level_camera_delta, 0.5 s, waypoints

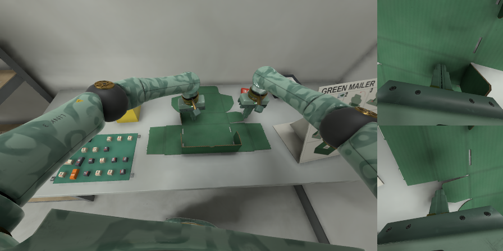R 272 533 448, -4 100 -1, -100 -4 -5, 0. L 27 545 444, 14 99 1, -99 14 -4, 0. Base. Head 6 54. Camera 560, 0 81 59, 100 0 0

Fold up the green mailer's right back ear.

R477477500498499530500 L500510499500500500505 B500500500
